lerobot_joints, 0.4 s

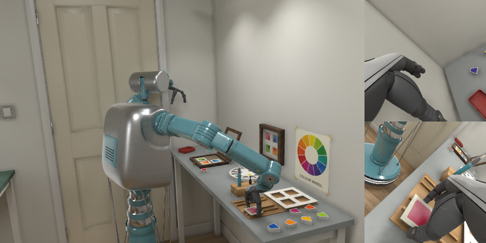R joints 72 98 -103 63 148 -79 -131, 233 -622 21, 0 0 -100, 26 97 0, 38, tips 16 9 125, 16 81 126, 6 44 69. L joints 107 60 -58 90 76 -96 26, 550 380 373, 0 0 -100, -100 0 0, 96, tips 15 12 123, 21 -106 124, 4 -106 125. Torso joints 258. Base. Camera -629 -1401 622, 55 81 -18, 82 -57 -5
{"right_j1.pos": 71.6, "right_j2.pos": 98.1, "right_j3.pos": -102.7, "right_j4.pos": 62.9, "right_j5.pos": 147.8, "right_j6.pos": -78.5, "right_j7.pos": -131.2, "right_grip.pos": 40, "right_thumb_x.pos": 15.6, "right_thumb_y.pos": 9.4, "right_thumb_z.pos": 124.7, "right_index_x.pos": 15.5, "right_index_y.pos": 81.2, "right_index_z.pos": 125.9, "right_middle_x.pos": 6.0, "right_middle_y.pos": 43.6, "right_middle_z.pos": 68.7, "left_j1.pos": 106.8, "left_j2.pos": 60.0, "left_j3.pos": -57.6, "left_j4.pos": 90.3, "left_j5.pos": 75.6, "left_j6.pos": -95.8, "left_j7.pos": 25.5, "left_grip.pos": 100, "left_thumb_x.pos": 15.2, "left_thumb_y.pos": 12.0, "left_thumb_z.pos": 123.1, "left_index_x.pos": 21.2, "left_index_y.pos": -105.7, "left_index_z.pos": 124.2, "left_middle_x.pos": 4.1, "left_middle_y.pos": -106.2, "left_middle_z.pos": 125.3, "t1.pos": 258.3, "forward.pos": 0.0, "left.pos": 0.0, "turn_left.pos": 0.0}

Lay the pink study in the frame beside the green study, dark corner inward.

{"right_j1.pos": 73.0, "right_j2.pos": 100.9, "right_j3.pos": -95.8, "right_j4.pos": 69.9, "right_j5.pos": 143.2, "right_j6.pos": -77.7, "right_j7.pos": -120.4, "right_grip.pos": 24, "right_thumb_x.pos": 15.8, "right_thumb_y.pos": 13.1, "right_thumb_z.pos": 124.7, "right_index_x.pos": 15.8, "right_index_y.pos": 77.6, "right_index_z.pos": 125.8, "right_middle_x.pos": 6.0, "right_middle_y.pos": 43.6, "right_middle_z.pos": 69.1, "left_j1.pos": 106.8, "left_j2.pos": 60.0, "left_j3.pos": -57.6, "left_j4.pos": 90.3, "left_j5.pos": 75.6, "left_j6.pos": -95.8, "left_j7.pos": 25.5, "left_grip.pos": 100, "left_thumb_x.pos": 15.2, "left_thumb_y.pos": 12.0, "left_thumb_z.pos": 123.1, "left_index_x.pos": 21.2, "left_index_y.pos": -105.7, "left_index_z.pos": 124.2, "left_middle_x.pos": 4.1, "left_middle_y.pos": -106.2, "left_middle_z.pos": 125.3, "t1.pos": 258.3, "forward.pos": 0.0, "left.pos": -0.2, "turn_left.pos": 0.0}
